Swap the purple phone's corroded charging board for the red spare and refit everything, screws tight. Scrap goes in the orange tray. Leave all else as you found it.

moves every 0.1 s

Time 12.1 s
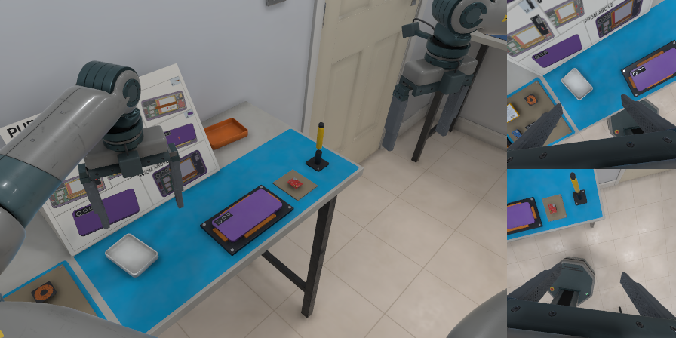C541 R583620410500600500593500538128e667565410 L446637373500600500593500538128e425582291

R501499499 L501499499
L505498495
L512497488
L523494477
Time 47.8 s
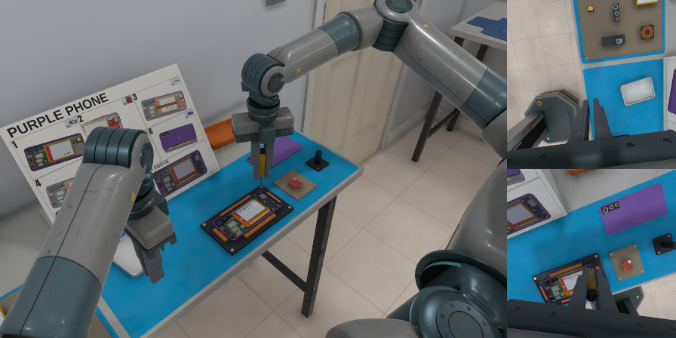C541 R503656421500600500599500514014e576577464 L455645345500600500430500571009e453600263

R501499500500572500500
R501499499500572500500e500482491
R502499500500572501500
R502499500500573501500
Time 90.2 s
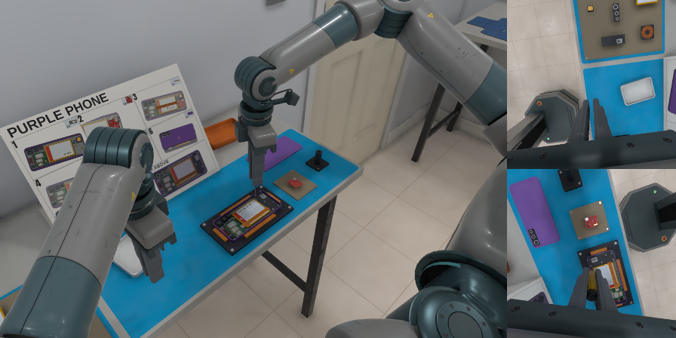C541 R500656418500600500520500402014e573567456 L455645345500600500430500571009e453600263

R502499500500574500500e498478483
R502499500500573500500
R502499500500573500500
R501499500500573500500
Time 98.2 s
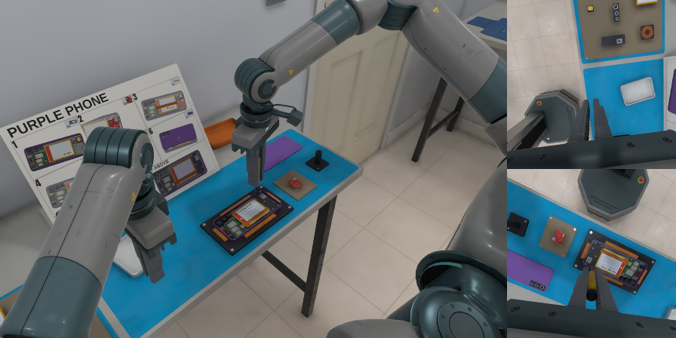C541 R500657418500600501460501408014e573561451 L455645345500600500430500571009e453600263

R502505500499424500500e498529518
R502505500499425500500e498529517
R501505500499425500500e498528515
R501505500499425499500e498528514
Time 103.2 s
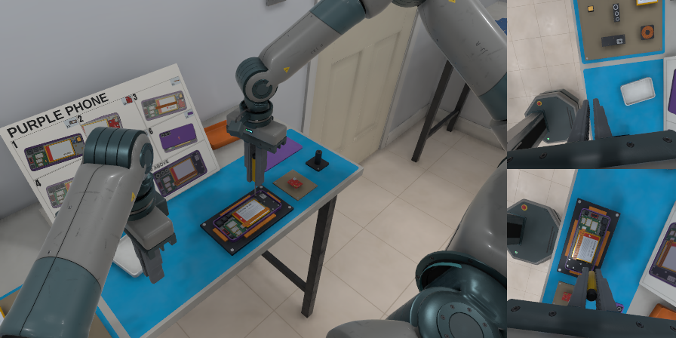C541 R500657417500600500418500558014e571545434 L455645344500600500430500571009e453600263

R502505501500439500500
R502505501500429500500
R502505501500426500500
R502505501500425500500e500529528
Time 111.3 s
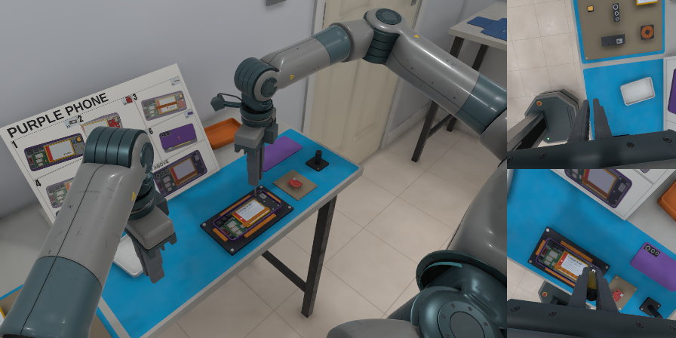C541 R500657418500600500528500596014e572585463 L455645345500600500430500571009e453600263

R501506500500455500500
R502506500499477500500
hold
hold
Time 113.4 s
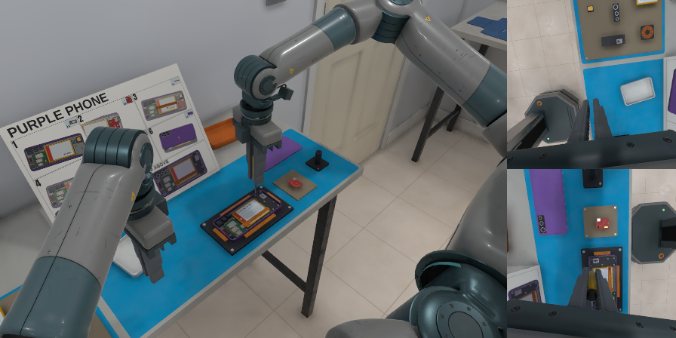C541 R500656418500600499543499410014e573570458 L455645345500600500430500571009e453600263

R502499499500573500500
R502499500500573500500
R501499500500574500500
R501499500500574500500e498477480
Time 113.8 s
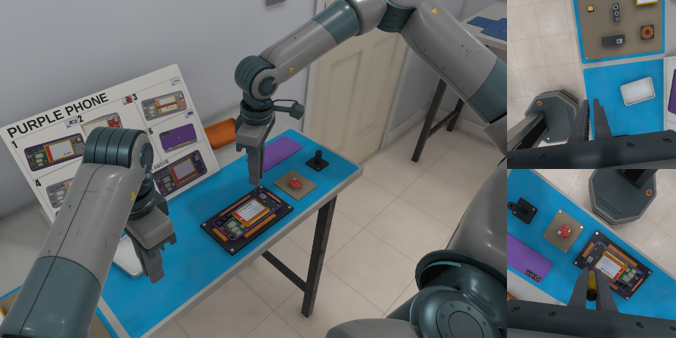C541 R500656418500600499457499410014e573563454 L455645345500600500430500571009e453600263

R501499500500574500500
R501499500501573500500
R501499500501573500500
R501499500500573500500
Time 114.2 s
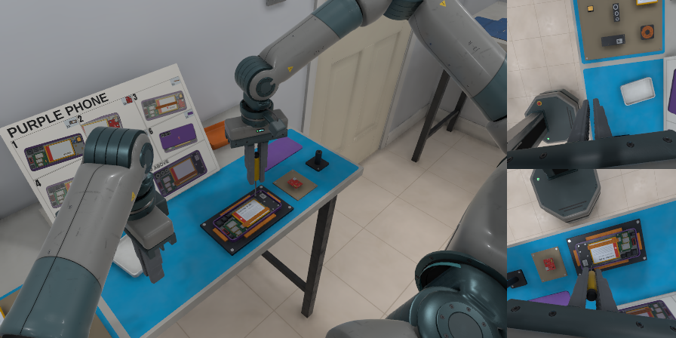C541 R500656418500600500403500477014e573554446 L455645345500600500430500571009e453600263

R501499500500574500500
R502499500500574500500
R501501501500560500500
R502505500500536500500
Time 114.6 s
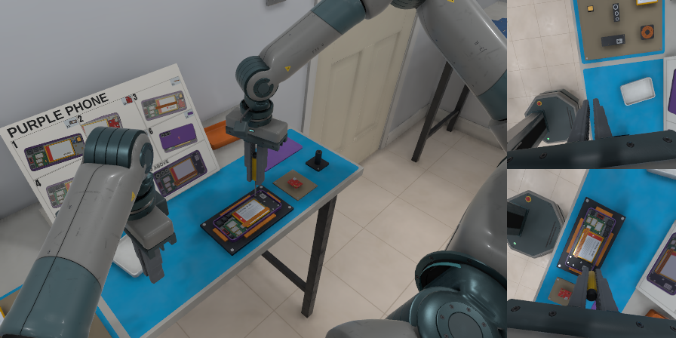C541 R500657418500600500416500555014e572546436 L455645345500600500430500571009e453600263

R502507500500502500500
R502505500500467500500
R502505500500442500500
R502505500499429500500e499527530
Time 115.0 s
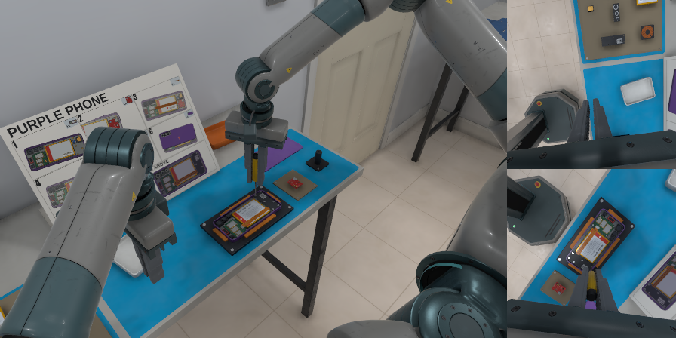C541 R500657418500600501402500520014e572548438 L455645345500600500430500571009e453600263

R502505500499425500500
R502505500499424500500
R502505500500425500500
R502505500499425500500
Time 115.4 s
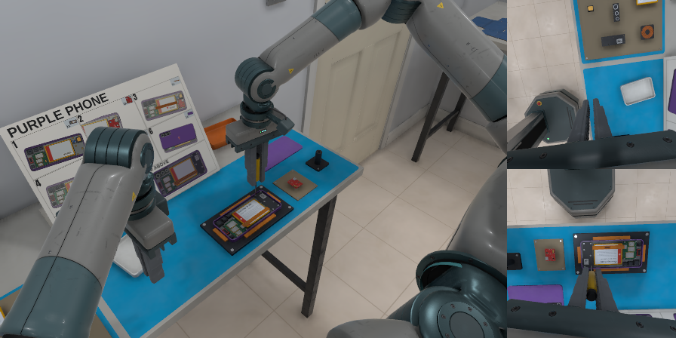C541 R500657418500600501423500436014e573556448 L455645345500600500430500571009e453600263

R502505501499425500500
R502505501499424500500e498530520
R502505500499425500500
R501505500499425500500
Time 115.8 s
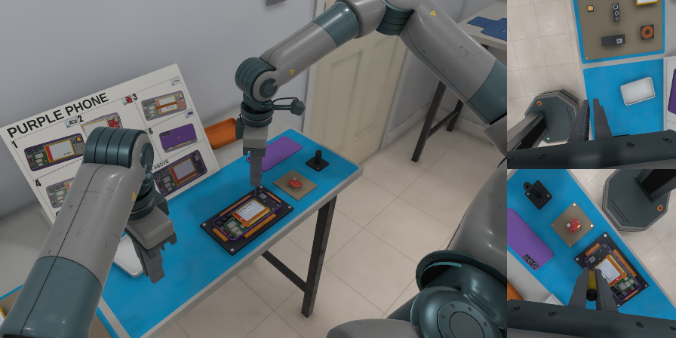C541 R500657418499600501502501400014e573565455 L455645345500600500430500571009e453600263

R501505500499425500500
R501505500499424499500e497528513
R501505500499425500500e497525511
R501505500499426500500
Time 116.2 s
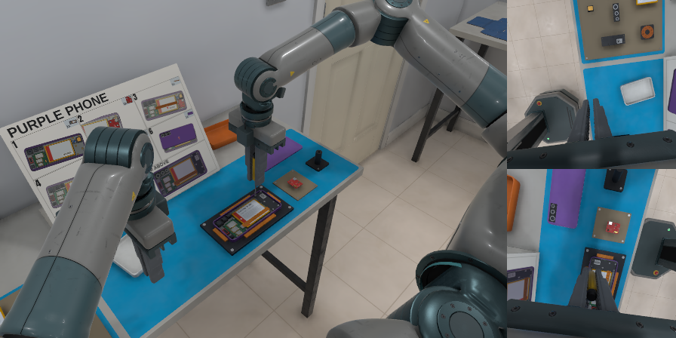C541 R500657418500600501579501439014e573572459 L455645345500600500430500571009e453600263

R502505500499428500500
R502505500499428500500
R502505500499428500500e497522507
R501505500500428499500
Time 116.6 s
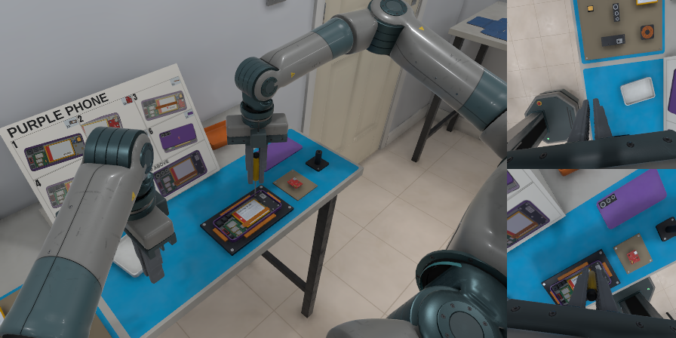C541 R500657418499600500598501520014e573579462 L455645345500600500430500571009e453600263

R501505500500428499500
R501505500500429499500
R502505500499429500500
R502505500499428500500e498518504
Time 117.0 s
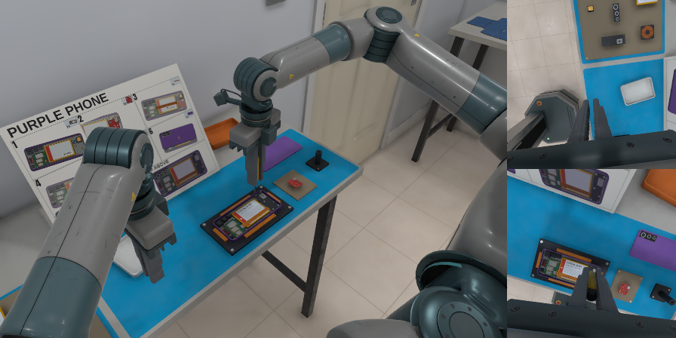C541 R500657418500600500550500587014e572584463 L455645345500600500430500571009e453600263

R502505500500432500500e498515503
R502506500500452500500
R502506500500475500500
hold
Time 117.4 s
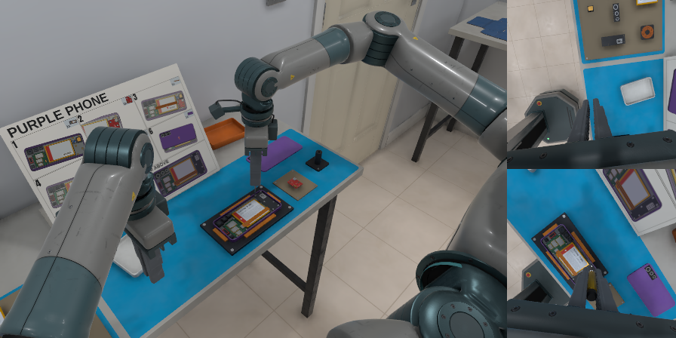C541 R500657418499600500500500600014e572587464 L455645345500600500430500571009e453600263

hold
hold
R501501500
R501497500500505499500
R501496501500524499500
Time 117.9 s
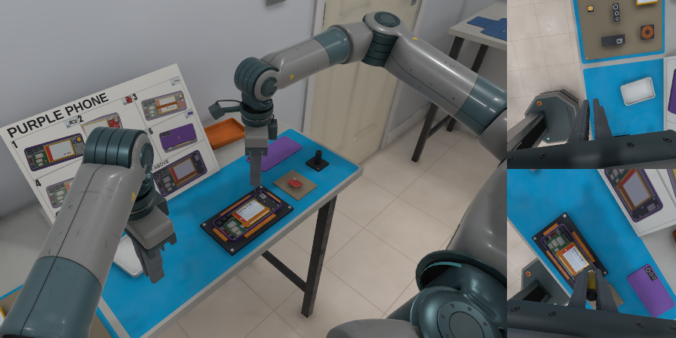C541 R500657418500600500501500600014e571587464 L455645345500600500430500571009e453600263

R502496501500547500500
R502496501500562501500e502486497
R502498500500568501500
R502499500499570500500
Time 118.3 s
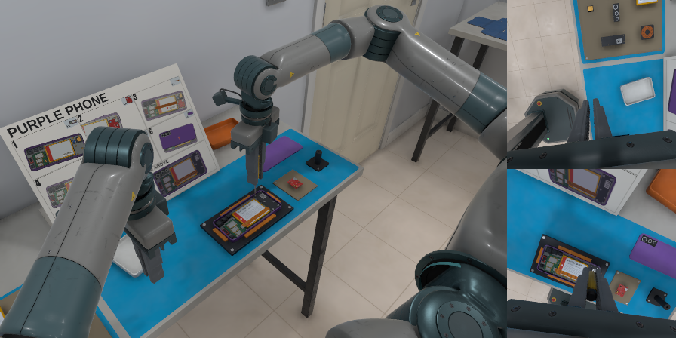C541 R500656418500600500561500579014e572583463 L455645345500600500430500571009e453600263

R502499500499570500500
R502499501499570500500e501486495
R502499500500570500500
R502499500500570500500
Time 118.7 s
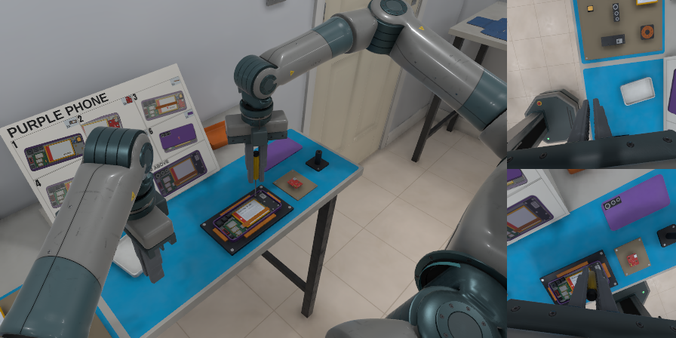C541 R500656418500600500600500507014e573578461 L455645345500600500430500571009e453600263

R502499500500570500500
R502499500500571500500e500482491
R502499500500572500500
R501499499500573500500
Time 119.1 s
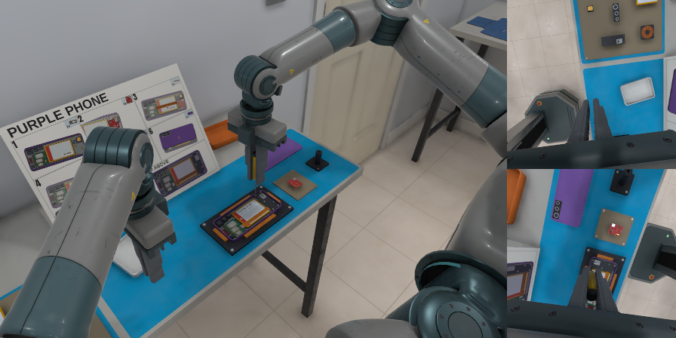C541 R500656418500600500570500429014e573571458 L455645345500600500430500571009e453600263

R501499499500573501500
R501499500500573500500e499479486
R502499500500574500500
R501499500500574500500
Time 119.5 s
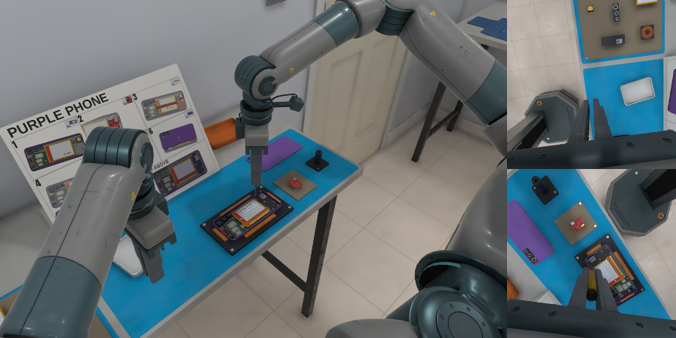C541 R500656418500600499489499401014e573564454 L455645345500600500430500571009e453600263

R501499499500574500500
R501499499500573500500
R501499500500573500500e496476476
R501498500500573500500
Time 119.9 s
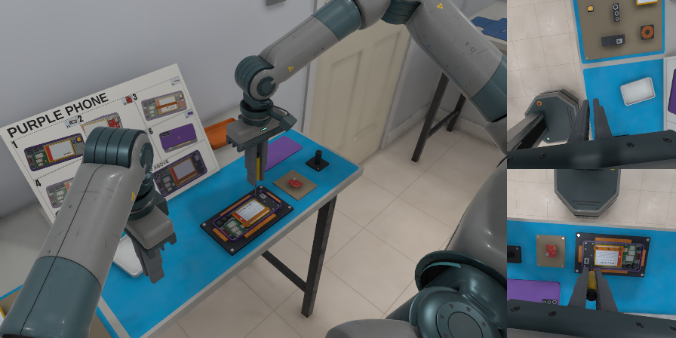C541 R500656418500600499416500446014e573556448 L455645345500600500430500571009e453600263

R501498500500574500500
R501499500500574500500
R501499500500574500500
R501501500500560500500
